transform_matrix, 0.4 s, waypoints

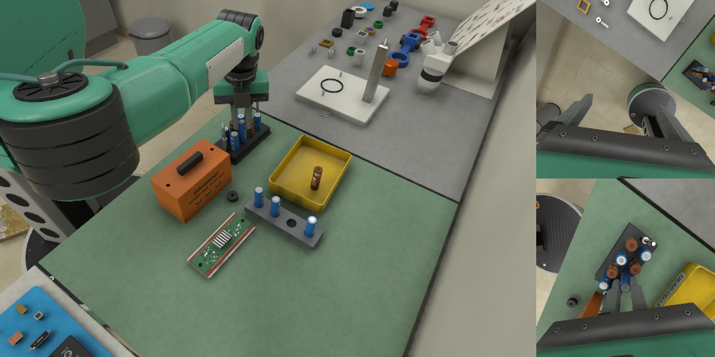R 531 52 82, 0 0 -100, 94 33 0, 17. L 479 403 305, 0 0 -100, 0 -100 0, 110. Camera 686 -494 582, -10 62 -78, 98 19 3
right matrix: -0.329 0.944 -0.004 0.531 0.944 0.329 0.000 0.052 0.001 -0.004 -1.000 0.082; gripper: 0.017
left matrix: 1.000 0.000 -0.002 0.479 0.000 -1.000 -0.003 0.403 -0.002 0.003 -1.000 0.305; gripper: 0.110

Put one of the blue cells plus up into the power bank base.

right matrix: -0.330 0.944 -0.005 0.532 0.944 0.330 0.000 0.053 0.002 -0.004 -1.000 0.064; gripper: 0.009
